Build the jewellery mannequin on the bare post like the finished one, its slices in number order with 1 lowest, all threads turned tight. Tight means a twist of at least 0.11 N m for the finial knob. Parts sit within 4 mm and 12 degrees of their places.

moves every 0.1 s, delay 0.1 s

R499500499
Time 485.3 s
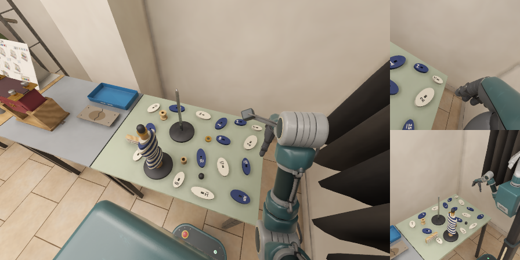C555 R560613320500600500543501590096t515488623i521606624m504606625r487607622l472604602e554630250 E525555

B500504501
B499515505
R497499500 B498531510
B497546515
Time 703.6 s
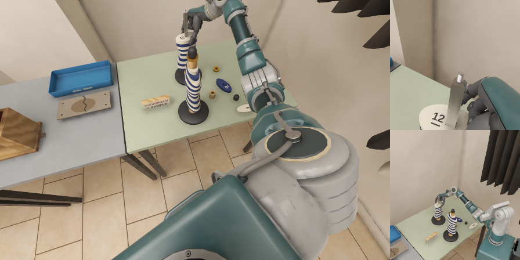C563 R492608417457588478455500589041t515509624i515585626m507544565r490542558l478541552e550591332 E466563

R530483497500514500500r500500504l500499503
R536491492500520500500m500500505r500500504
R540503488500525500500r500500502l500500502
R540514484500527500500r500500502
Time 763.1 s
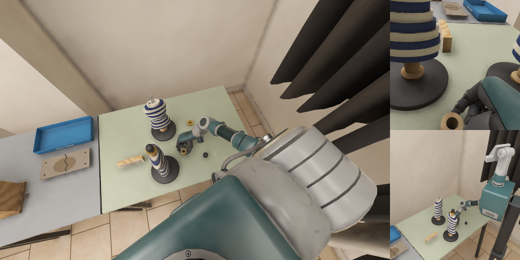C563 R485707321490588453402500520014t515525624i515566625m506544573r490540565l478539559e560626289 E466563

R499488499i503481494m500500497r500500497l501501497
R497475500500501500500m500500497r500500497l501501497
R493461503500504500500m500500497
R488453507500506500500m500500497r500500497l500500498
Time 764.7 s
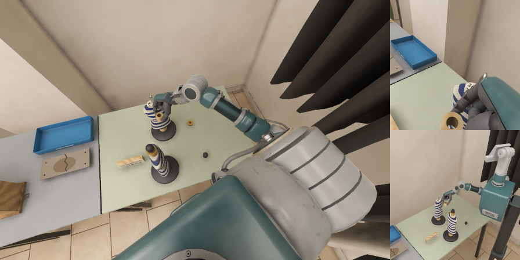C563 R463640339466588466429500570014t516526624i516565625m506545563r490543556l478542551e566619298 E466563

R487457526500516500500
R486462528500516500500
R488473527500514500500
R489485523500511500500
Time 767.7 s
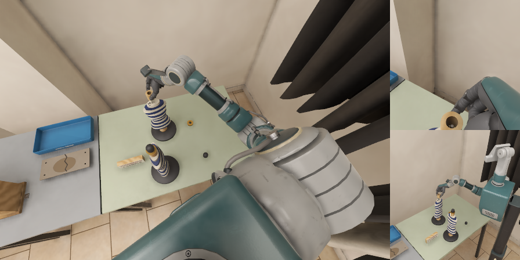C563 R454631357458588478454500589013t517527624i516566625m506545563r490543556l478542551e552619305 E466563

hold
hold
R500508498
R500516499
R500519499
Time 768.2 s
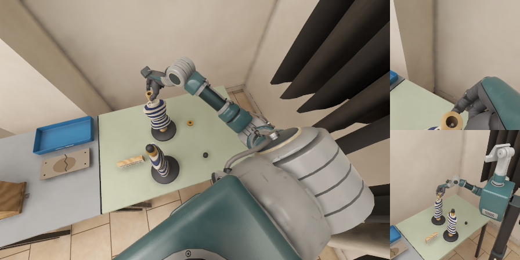C563 R454632357458588478454500589013t517527624i516566625m506545563r490543556l478542551e552620304 E466563

R499514498t501514497i502485496
R499508498t500505499i500495499
R500504498t500499500i500501500
Rt500499500i500501500
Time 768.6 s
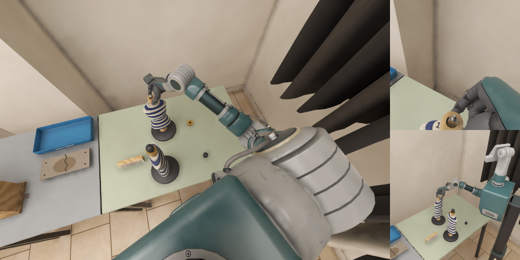C563 R454638357457588478454500589015t517526624i515566625m506545563r490543556l478542551e552621302 E466563

Rt500498500i500502500
R499499499t500498500i500502500
Rt500494500i500506500m500500502r500499501l500499501
Rt499491500i500510500m500499505r500499502
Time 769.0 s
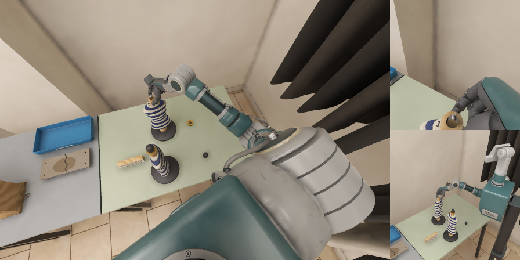C563 R454639357457588478454500589018t516524624i515569626m506545563r490543556l478542551e552621302 E466563

Rm500498507r500498506l500499504
Rm500499507r500499504l501499504
Rm500500506r500498504l501499506
Rr500498503
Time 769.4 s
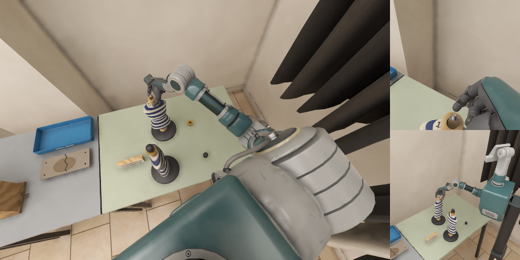C563 R454639357458588478454500589030t516516624i515579626m506543570r490541561l478540554e552621302 E466563

Rr500499503l500500503
Rl500500502
R500498498r500500502
R500493498r500500502
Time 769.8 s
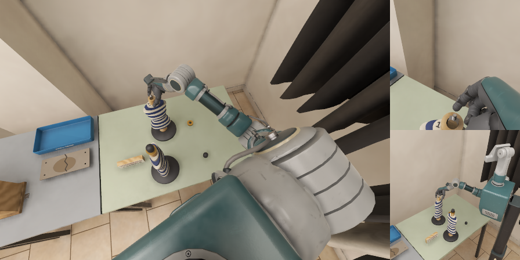C563 R454639357457588478454500589031t515515624i515579626m506543574r490539564l478539559e552621302 E466563

R500487499
R500479499r500501501
R500475498
R500475498
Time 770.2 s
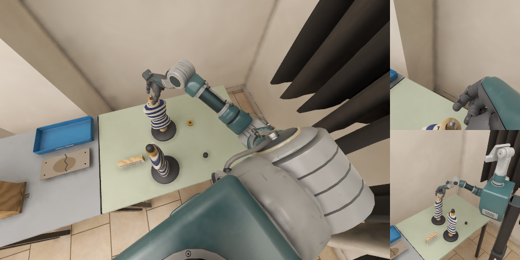C563 R454633357457588478454500589031t515515624i515579626m506543574r490540566l479539559e552620304 E466563

R499479499
R499488499
hold
R500499498
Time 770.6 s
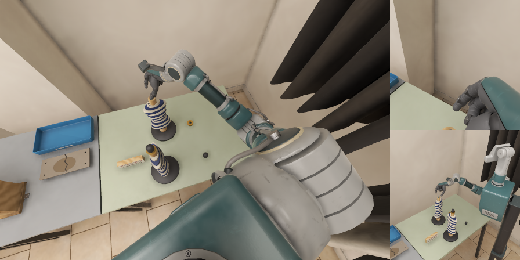C563 R454626357458588478454500589031t515515624i515579626m506543574r490540566l479539559e551618307 E466563

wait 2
Rt500497501i500504501m500500505
Rt499489502i503512501m499502521
Rt500480501i505521500m498522542
Rt500478498i506521498m499555544
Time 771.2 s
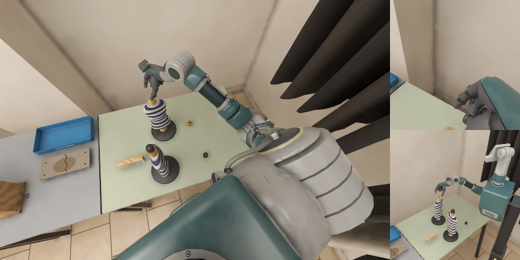C563 R454626357458588478454500589042t515508626i517587627m506543587r490540566l479539559e551618307 E466563

Rt500484497i506513498m501554529
Ri504506498m502541509
Rt500496499m501518500
hold
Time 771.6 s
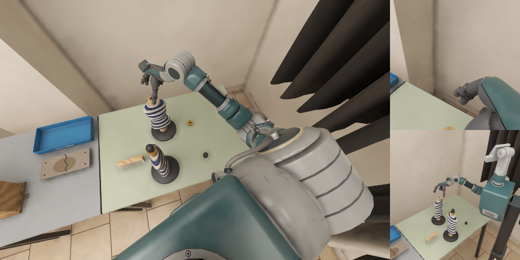C563 R454626357458588478454500589096t515489623i523603625m506601626r490540566l479539559e551618307 E466563

Rm500503500
R501501499t500502501i500499500m500497500
R508508504502498498500t500508501i500494500m500490500
R517518510503496496500t500512501i500491500m500488500
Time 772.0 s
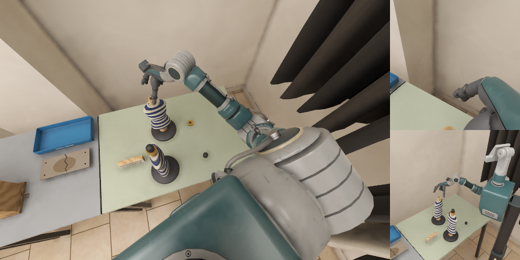C563 R455627357458588478454500589096t515488623i523600626m506604625r490540566l479539559e551618307 E466563

R525528516504494493500t500514501m500488500
R530535518505494492500i500492499m500488500
R531541517506496491500i500490499m500488500
R529544514506499491500t500502498i500490500m500489500
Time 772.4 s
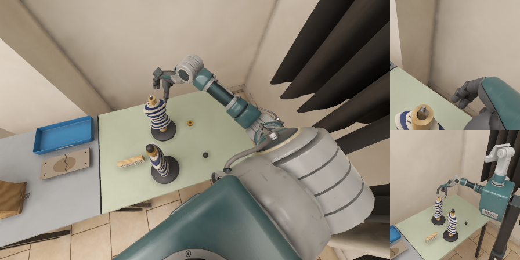C563 R465639364468593480447500585070t515504626i523589626m506588625r490540566l479539559e558616307 E466563

R526546509506501491500t500507499i500495500m500495500
R524547506506502491500t500510500i500495500m500496500
R522549503506502491500t500504500m500497500
R521551501505503491500i500498500m500498500
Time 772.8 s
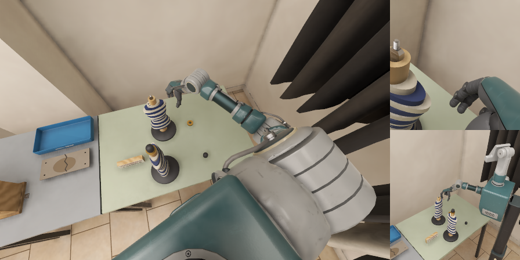C563 R476658369480597488448500585054t515511624i523581625m506580625r490540566l479539559e563617303 E466563

R521552498505503491500t500499500
R520551497505503492500t500508499i500496500m500497499r500500499l500500499
R520551495505503492500t500502500i500499500m500501500r499500500l500500501
R519550495505503492500t500504500i500498500m500499500l501500500
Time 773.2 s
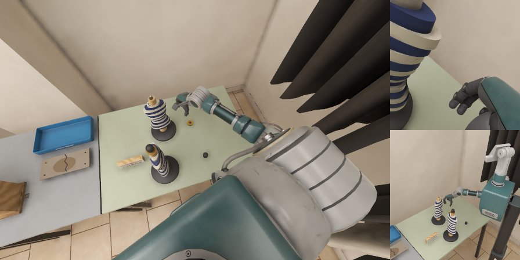C563 R485679369491599495451500587048t515514624i523578625m506577625r490540566l478539559e564620297 E466563

R516547495504503494500t500499500i500501500m500502500r500500501
R512541496503502495500
R507532498
R503522499
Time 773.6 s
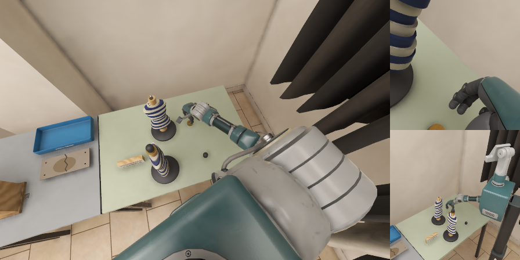C563 R492698368499600500454500589049t515515624i523578625m506579625r490540566l479539559e560624291 E466563

R501510499
hold
hold
R500499499
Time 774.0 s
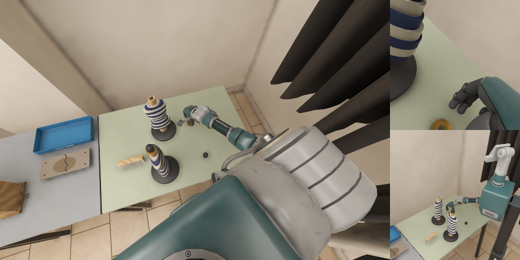C563 R492702368499600500454500589049t515514624i523578625m506579625r490540566l479539559e558625291 E466563

R500501499
R501508499501500500500
R502516498502500501500t500503500i500497500m500498500
R502518498502500501500t500505500i500495500m500496500
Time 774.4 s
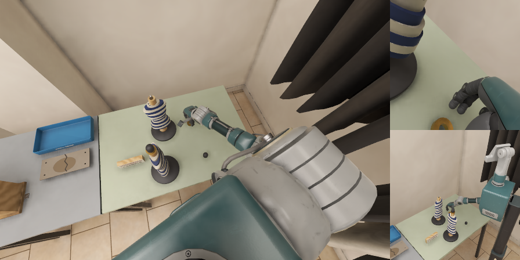C563 R493704368499600501454499589049t515514624i523578625m506579625r490540566l479539559e557626291 E466563

R500515498t500505500
R499508499501500500500t500504500i500495500m500496500
R500503499t500504500i500495500m500496500
R500501499i500495500m500496500
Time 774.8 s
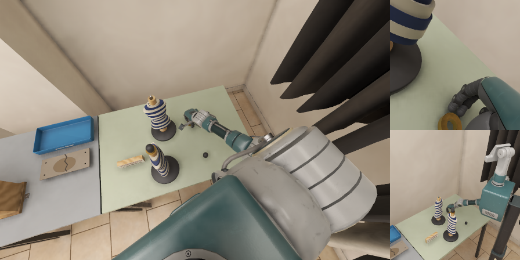C563 R493710368498600502454497589038t515519624i523571625m506573625r490540566l479539559e555627290 E466563

Rt500504500i500495500m500496500
R500501499t500504500i500495500m500496500
Rt500505500i500495500m500496501
Rt500505500i500495500m500496501
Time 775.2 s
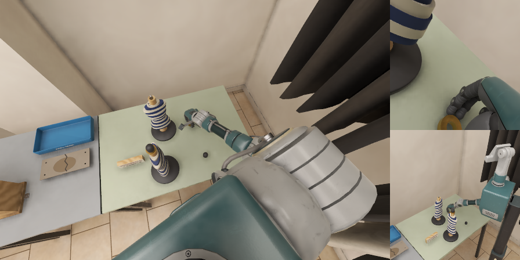C563 R493710368499600502454497589032t515520625i523566626m506569625r490540566l479539559e555627290 E466563

Rt500506500i500499500m500496500
Rt500501500m500494500
Rt500503499i500498499m500499499
Rt500510498i500495498m500497498r500500499
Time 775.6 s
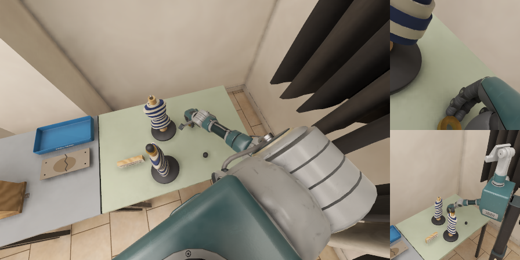C563 R493710368499600502454498589030t515519625i524564625m506565626r490540566l479539559e555627290 E466563

Rt501517496i499492498m500495497r500500497l500500497
Rt501522495i499491498m500492497
R500500499r500500497
R499490499t501519496r500500497l500500498
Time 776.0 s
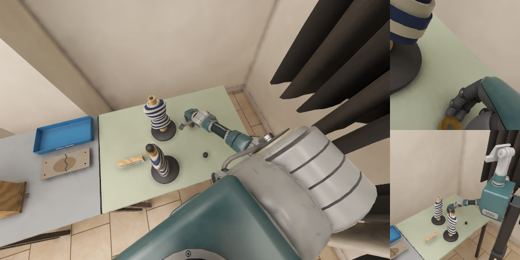C563 R493710368499600502454498589027t515522624i524562625m506565625r490540563l479540557e555627290 E466563

R498477498r500500497l501501498
R496461496t501513498i499494498m500494498r500500497l501501498
R494451493r500500497l500501498
R490446491t501515497i498493498m500493498l500500498
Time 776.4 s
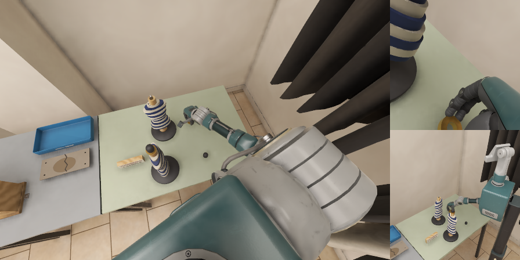C563 R492696367499600503454497589027t515522624i524563625m506566625r490540560l479541554e560626288 E466563

R487446491499499500500t501517496m500492497r500501497l500500498
R485447492499498500500t501519496i498492498l500501498
R485447494i499491497e506491514
R485447495499497500500t501518496r499501499e504491517
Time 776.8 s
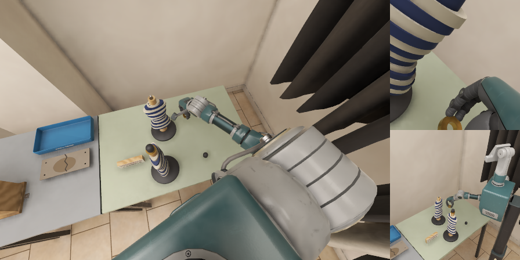C563 R487678364498600502453497588027t515522624i524563626m506566625r491541557l479541552e563624290 E466563

R485447497499496499500m500491497e500491520
R484447498500495500500e497491521
R483446498500495500500r500502499
R482447496499494500500
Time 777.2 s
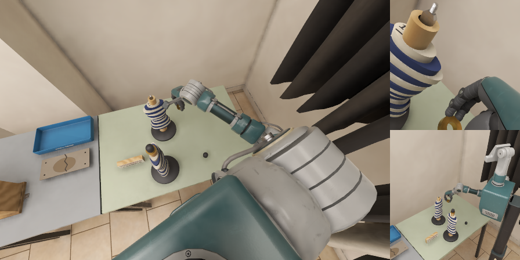C563 R481656364499600502448498586027t515522625i524562625m506566625r490541557l478542551e564620297 E466563

R480449494499493499500
R476451492500493499500
R471453490500492500500
R465459489499492500500
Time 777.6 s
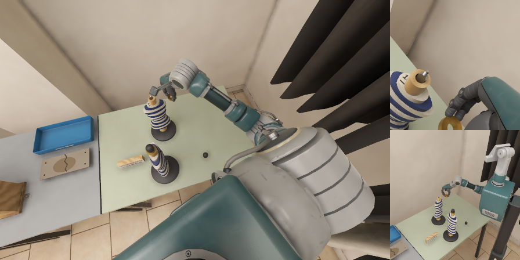C563 R472636361499600501441499580026t515522625i524562625m507566625r490543556l478542551e558617306 E466563

R461466489499492500500
R462478491500493500500
R466489492500494500500
R477501494500496500500
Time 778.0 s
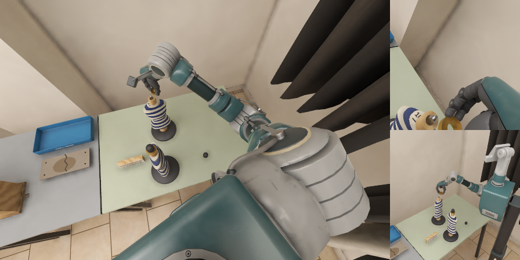C563 R458624358499600500432500574026t515522625i524562625m507566625r490543556l478542551e545614314 E466563

R487509496
R496509498
R499504498
hold
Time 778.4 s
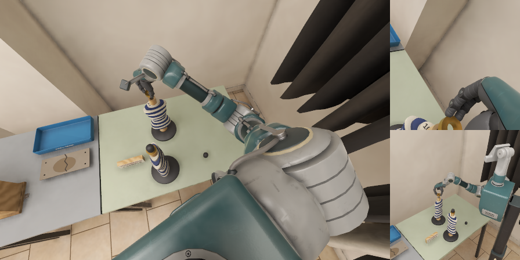C563 R453627357500600500430500572026t515522625i524562625m507566625r490543556l478542551e540615314 E466563

hold
hold
R500501498
R501503498
R501505498t502518496
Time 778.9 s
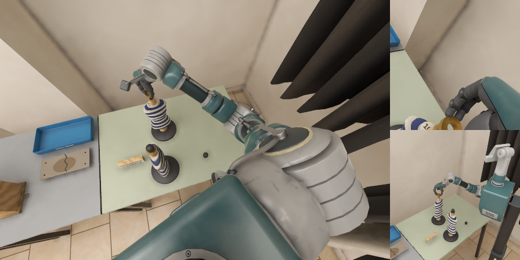C563 R453627357499600500431500572026t515522625i524562625m507566625r490543556l478542551e540615314 E466563

R500506498
R500506498
R500505498
R500505499
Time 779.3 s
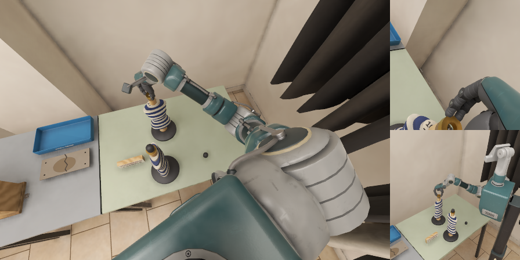C563 R453630357499600500430500572026t516522625i524562625m507566625r490543556l478542551e541616313 E466563

R500505499
R499505499
R499505498
hold
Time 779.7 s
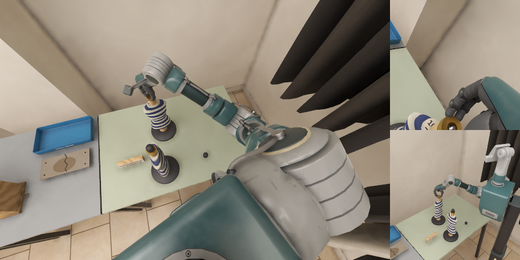C563 R453632357499600500430500572026t516522625i524562625m507566625r490543556l478542551e541616312 E466563

R500501498
hold
hold
R500500499
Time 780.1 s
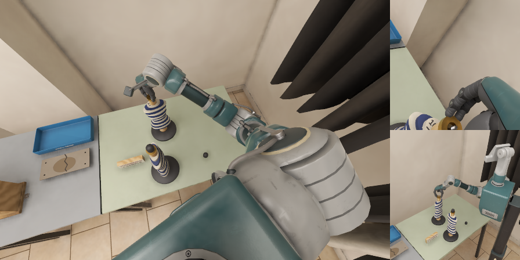C563 R453633357499600500430500572026t516522625i524562625m507566625r490543556l478542551e541617312 E466563

R500501499t502514497i498494499m499493498
R500501498t501505499i499498499m500498499
R500501498t500499500i500501500m500501500
Rt499499500
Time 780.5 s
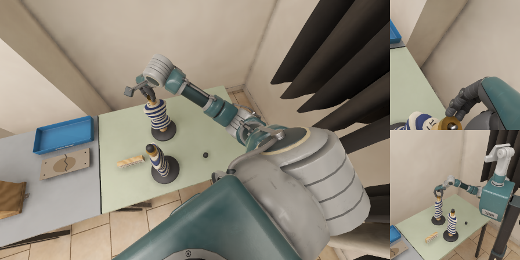C563 R453633357499600500431500572028t516522625i524563625m506566626r490543556l478542551e541617312 E466563

Rt499498500i500502500m500502500
Rt500498500i500502500m500503500
Rt500495500i500507500m500507500r500499501l500499501
Ri500510500m500507500r500499502l500498504
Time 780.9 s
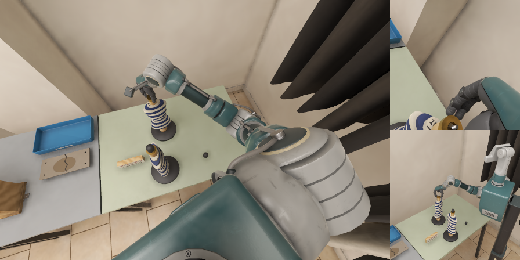C563 R453634357499600500431500572033t516519625i524565625m506569626r490543556l478542551e541617312 E466563

Rt499498500r500498506l500499503
Rt499501500r500499504l501499505
R500498499r500497504l501499504
R503489500t500502500r500498503l501499504
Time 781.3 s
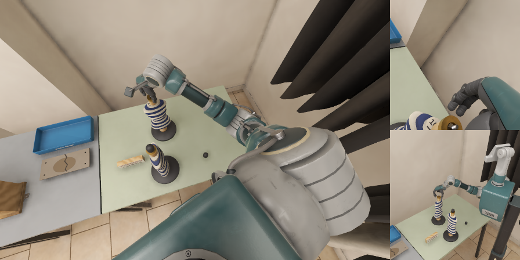C563 R453634357499600500431500572043t515517625i524575625m506575626r490541561l478540556e541617312 E466563

R509481502r500499503l500500502
R522483505500501500500l500500502
R534494507500502500500
R542511504500504500500r500501501
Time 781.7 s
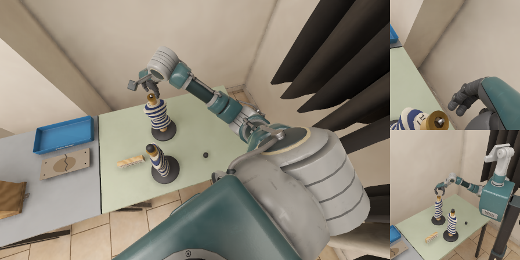C563 R459628359499600500431500573042t515518625i524575625m506575626r490539564l479539559e544615313 E466563

R543524499500506500500t500501500m500499500r500501501
R539535490500508500500r500501501
R533539483500509500500
R527543477500510499500r500500501
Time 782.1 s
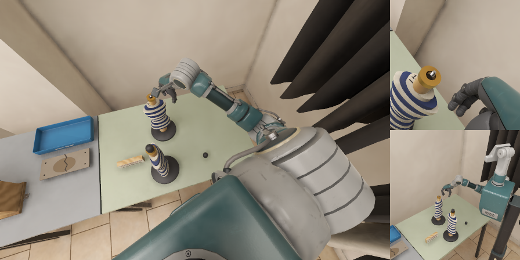C563 R475639358499600500438499578041t515519625i524575625m506574626r490540565l479539560e559616306 E466563

R524543474500510499500
R521544472500510499500
R520544471500510500500
R520543470500510500500
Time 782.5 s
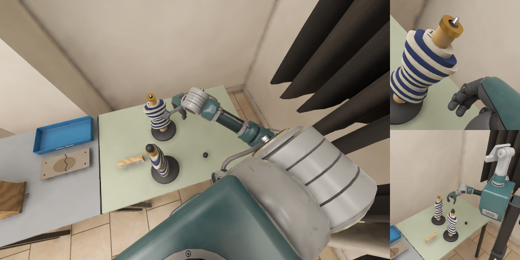C563 R485656348500600500450500586041t515519625i524575625m506574626r490540566l479539560e570620291 E466563

R521542469500509500500
R522541468500507500500
R524540468500505499500
R527537468
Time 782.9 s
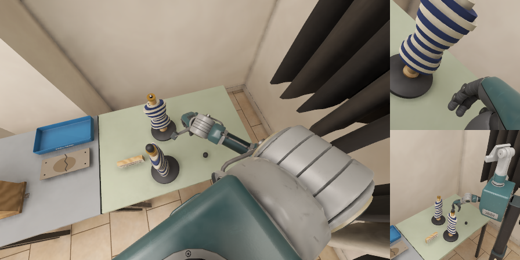C563 R495675334500600500461500592041t515519625i524575625m506574626r490540566l479539560e577623270 E466563

R529536468
R531535469500498500500e524484473
R532534471500496500500e524482479
R529532476500495500500e519484484
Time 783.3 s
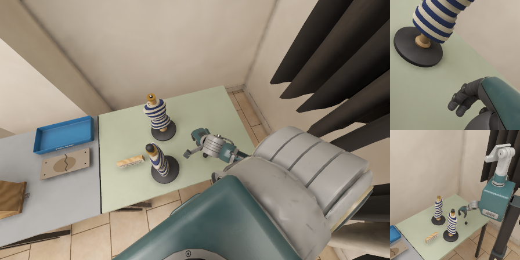C563 R508690323500600500459500591041t515519625i524575625m506574626r490540566l479539560e586617259 E466563

R523531482500495500500e511490488
R514526489e504497493
R506520494
R501511497
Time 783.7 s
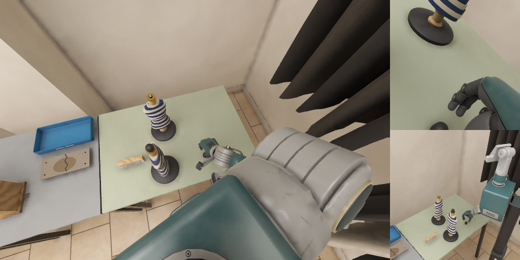C563 R515700318500600500455500589041t515519625i524575625m506574626r490540566l479539560e588615255 E466563

hold
hold
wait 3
R499500501
hold
